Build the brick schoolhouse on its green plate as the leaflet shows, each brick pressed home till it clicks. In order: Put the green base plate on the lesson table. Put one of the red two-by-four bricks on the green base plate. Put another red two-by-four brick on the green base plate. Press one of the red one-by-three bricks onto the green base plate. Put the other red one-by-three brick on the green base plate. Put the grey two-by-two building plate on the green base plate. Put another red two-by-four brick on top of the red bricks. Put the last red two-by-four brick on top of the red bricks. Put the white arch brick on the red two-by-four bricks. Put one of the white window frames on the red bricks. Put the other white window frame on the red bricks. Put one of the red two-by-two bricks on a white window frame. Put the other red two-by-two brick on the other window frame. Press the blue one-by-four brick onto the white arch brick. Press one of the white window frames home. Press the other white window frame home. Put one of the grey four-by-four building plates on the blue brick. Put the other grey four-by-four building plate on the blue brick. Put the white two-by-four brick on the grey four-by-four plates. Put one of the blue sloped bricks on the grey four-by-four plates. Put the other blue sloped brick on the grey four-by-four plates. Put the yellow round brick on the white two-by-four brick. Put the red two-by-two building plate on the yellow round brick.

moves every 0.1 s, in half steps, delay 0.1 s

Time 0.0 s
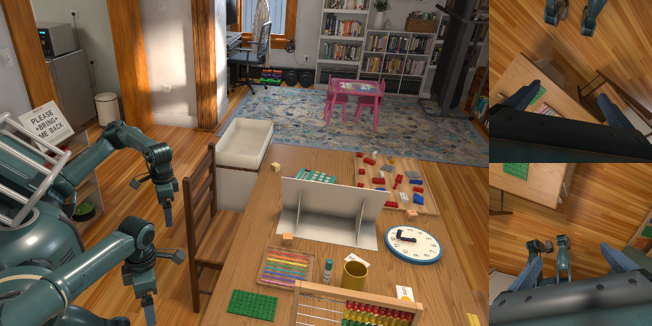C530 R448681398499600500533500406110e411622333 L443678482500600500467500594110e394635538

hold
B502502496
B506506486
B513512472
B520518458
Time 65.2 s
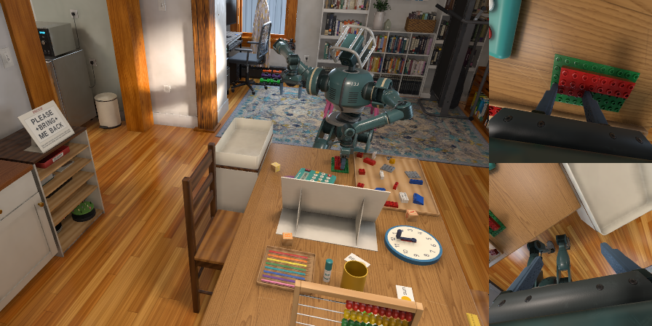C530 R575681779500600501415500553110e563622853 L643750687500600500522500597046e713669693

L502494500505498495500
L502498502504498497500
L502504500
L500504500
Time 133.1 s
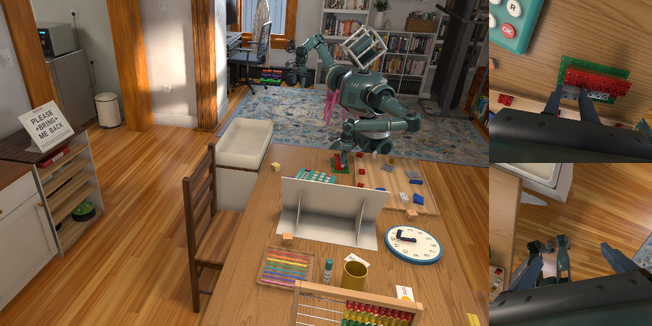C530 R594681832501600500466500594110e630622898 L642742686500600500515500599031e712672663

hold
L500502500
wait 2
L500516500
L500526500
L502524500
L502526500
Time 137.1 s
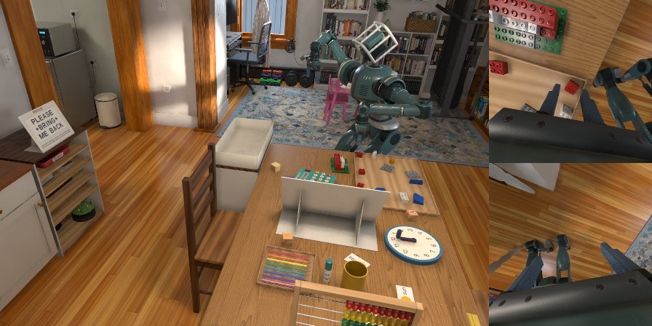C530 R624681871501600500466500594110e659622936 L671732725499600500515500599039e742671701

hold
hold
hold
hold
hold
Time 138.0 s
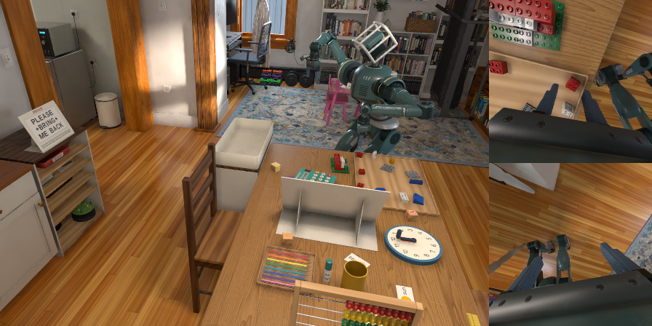C530 R623681871501600500466500594110e659622936 L675732724500600500522500598046e745671702

L565504499500530500500
L567508497500532498500
L563518496500528498500
L553528499500524500500
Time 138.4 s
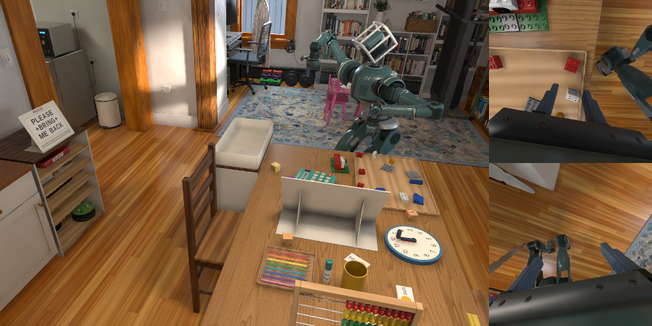C530 R623681871501600500466500594110e659622936 L688733723500600500543500590046e760673707

L540530499500518500500
L524522499500512500500
L512516500
L504510499
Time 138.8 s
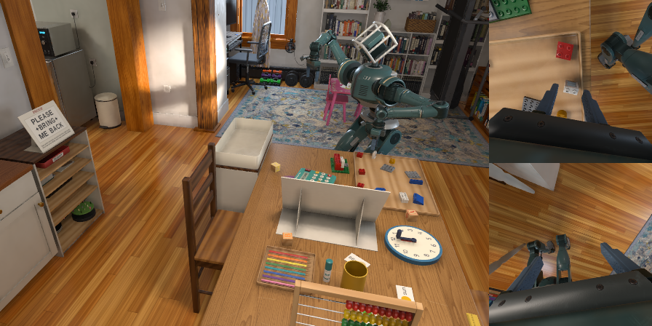C530 R623681871501600500466500594110e659622936 L696739723500600500553500585046e770674712

hold
L500502500
hold
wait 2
L508510499500504500500e509510507
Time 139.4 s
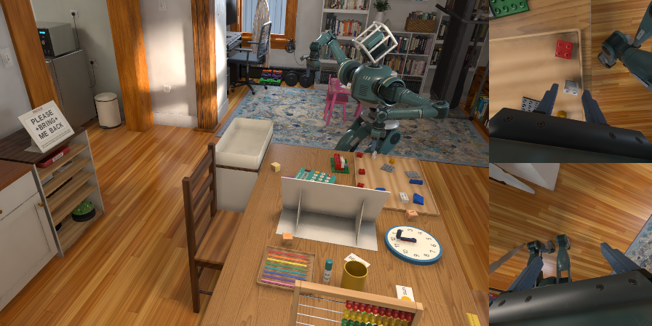C530 R623681871501600500466500594110e659622936 L696740723500600500553500585046e770674712

L516524498500508500500e515506510
L514532498e507502507
L506534499
L500526500
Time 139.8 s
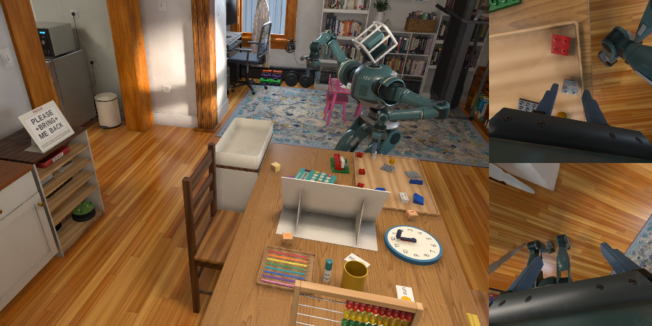C530 R623681871501600500466500594110e659621936 L699744723500600500556500583046e772675713

L500514500500500500474
hold
hold
L500498500
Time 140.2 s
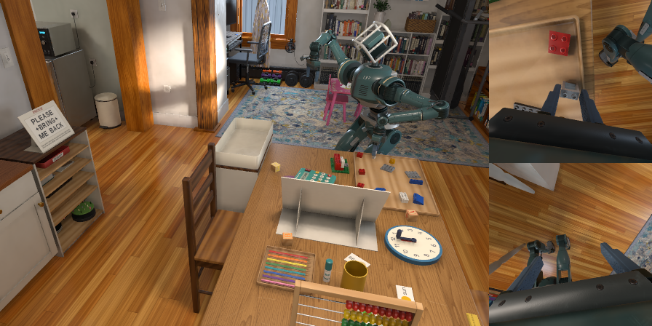C530 R623681871501600500466500594110e659621936 L699748723500600500556500583032e771674713

hold
hold
hold
L500482500
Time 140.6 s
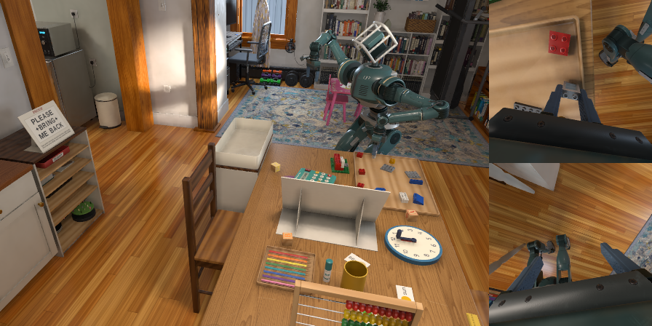C530 R623681871501600500466500594110e659621936 L699748723500600500556500583031e771674713

L498462500
L488444496500498500500
L474436495500494498500
L449442487500488498500
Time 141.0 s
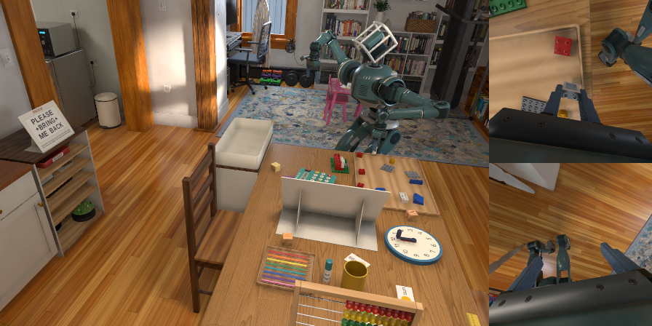C530 R623681871501600500466500594110e659621936 L697739722500600500555501584031e772674713

L428456482500482500500
L412472478500480500500
L406484477500478500500
L408494478500478500500
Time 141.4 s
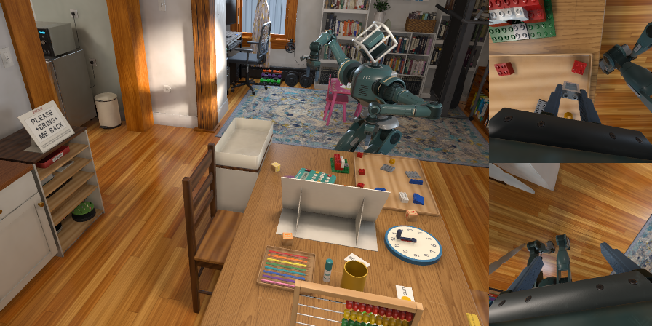C530 R623681871501600500466500594110e659621936 L681730718501600500544500590031e757673705

L406500477500476502500
L404502477500476502500
L408502478498478502500e412488492
L418500479498480500500e420488497
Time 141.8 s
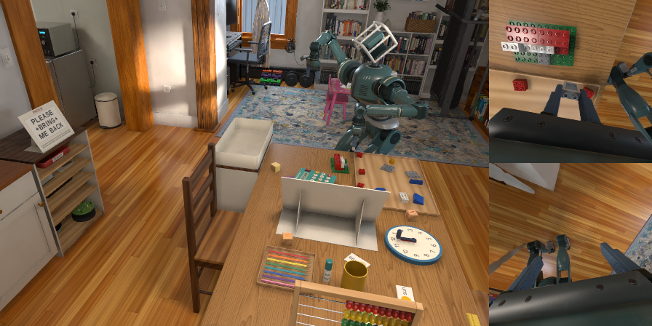C530 R623681871501600500466500594110e659621936 L660730713500600501527499596031e737670700

L430500483500484500500e433490501
L449500487500488502500
L465500491498492502500
L482502496
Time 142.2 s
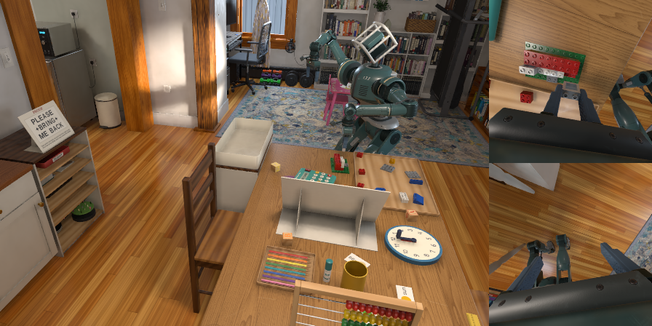C530 R623681871501600500466500594110e659622936 L647730710500600500516500599031e722668700

L494504499500498500500
L500504500
hold
hold
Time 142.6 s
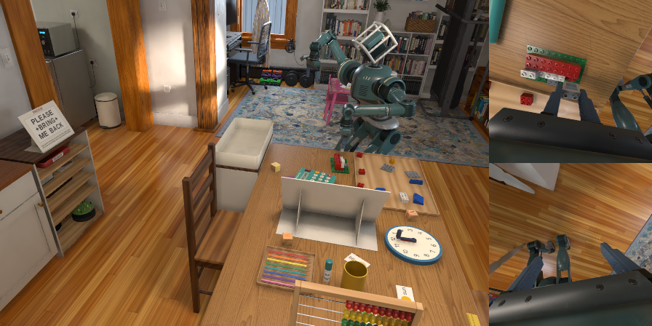C530 R623681871501600500466500594110e659622936 L645730710500600500514500599031e720668700

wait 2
L504506501
L506514503500502500500
L504524503
L502530502
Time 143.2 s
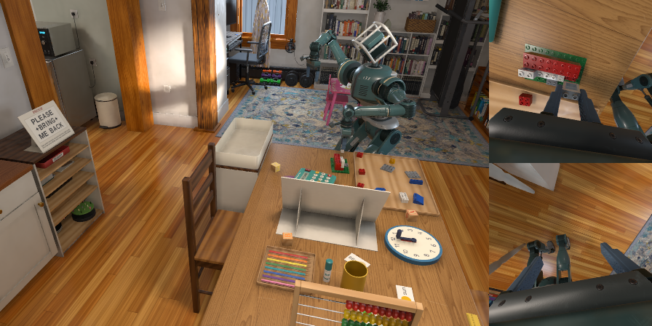C530 R623681871501600500466500594110e659622936 L646732710500600500515500599031e720669700

L500534500
L500532500
L498526500
L496520497
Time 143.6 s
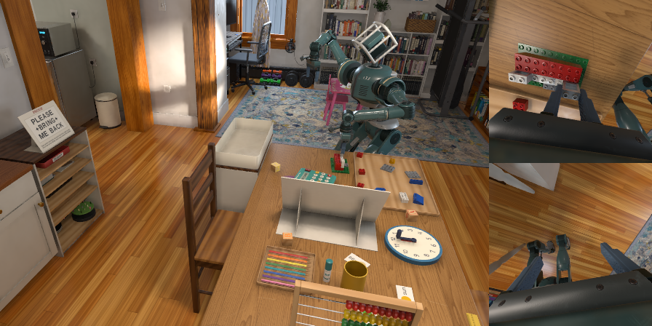C530 R623681871501600500466500594110e659622936 L646739710500600500515500599031e719671700

L496514497
L498510500
L500506500
hold
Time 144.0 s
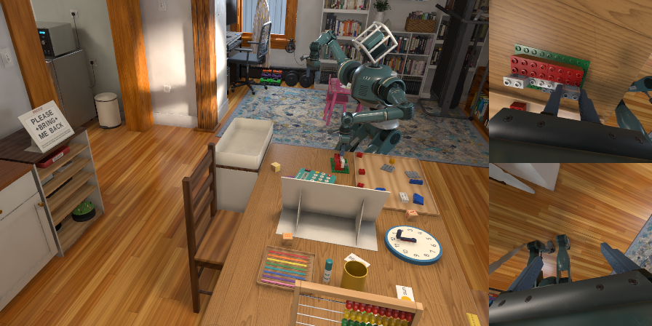C530 R623681871501600500466500594110e659622936 L646742710500600500515500599031e719672700

hold
hold
hold
hold
L500504500
L500506500
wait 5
L500504500
hold
hold
L500504500
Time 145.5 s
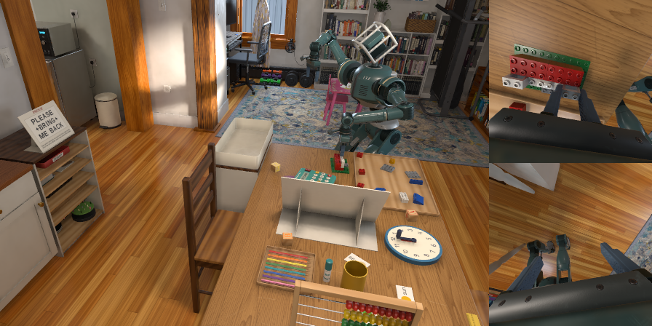C530 R623681871501600500466500594110e659622936 L646742710500600500515500599031e718672700

L500506500
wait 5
L500516500
L502528500
L502532500
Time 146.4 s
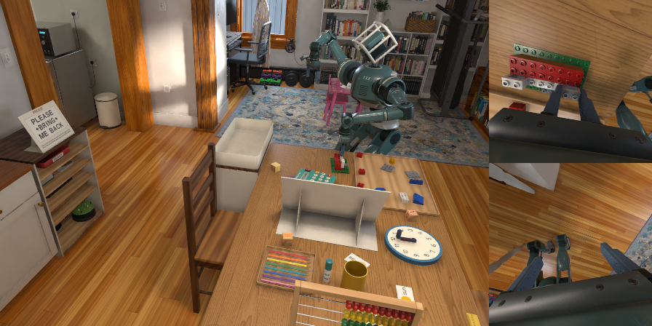C530 R623681871501600500466500594110e659622936 L646743710500600500515500599031e718672700

L502534500
hold
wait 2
L502524500
L502514500
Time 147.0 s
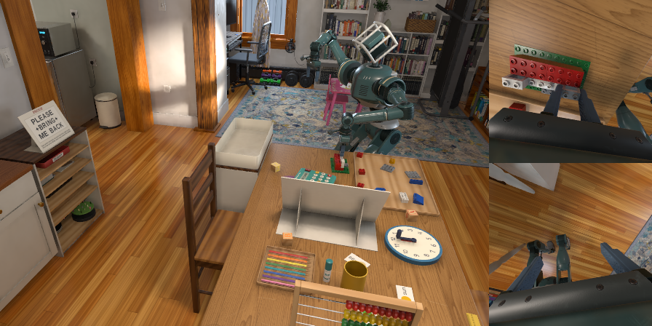C530 R623681871501600500466500594110e659622936 L645743710499600499515501599031e718672700

L502504500
L502496500
L502494500
L500494500
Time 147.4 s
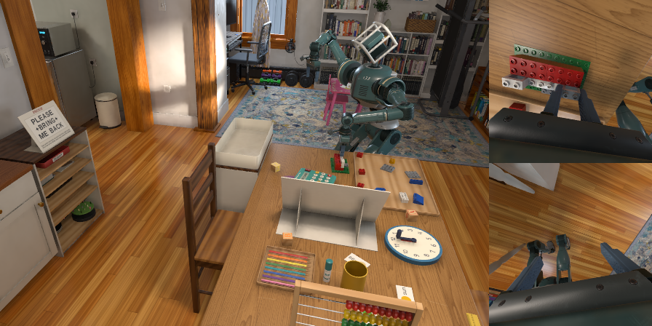C530 R623681871501600500466500594110e659622936 L646743710500600500515500599031e719672700

hold
hold
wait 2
L498498500
hold
